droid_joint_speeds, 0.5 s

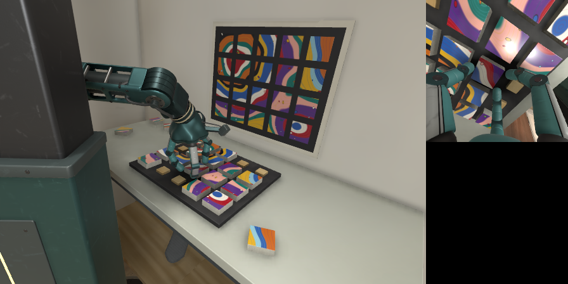R joints 96 -19 108 39 -62 118, 127 -246 878, 7 -7 -99, -71 70 -10, 57, tips 0 -55 152, 24 14 152, -24 14 152. Torso joints 842. Base. Camera -405 -261 1194, 91 -7 -41, -5 -100 6

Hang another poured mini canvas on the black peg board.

[0.31, 0.23, 0.08, 0.00, -0.45, -0.02, 0.61, 0.000, 0.000, 0.000, 0.000, 0.000, 0.000, 0.000, 0.000, 0.000, 0.000, 0.000, 0.000, 0.000]
